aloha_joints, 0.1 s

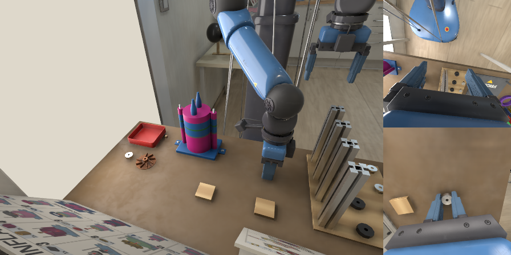R joints -38 20 45 0 -66 -51, 422 56 14, 0 0 -100, -100 0 0, 23. L joints -19 -35 137 0 -102 19, 213 171 215, 0 0 -100, 0 100 0, 94. Torso joints 824. Base. Camera 830 22 462, -73 -33 -60, -36 93 -8
[-0.325, -0.614, 2.391, 0.000, -1.777, 0.325, 1.00, -0.672, 0.358, 0.794, -0.003, -1.149, -0.895, 0.25, 0.824, 0.000, 0.000, 0.000]

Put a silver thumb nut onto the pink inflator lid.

[-0.326, -0.615, 2.391, 0.000, -1.777, 0.326, 1.00, -0.671, 0.330, 0.881, -0.003, -1.209, -0.900, 0.21, 0.824, 0.000, 0.000, 0.000]
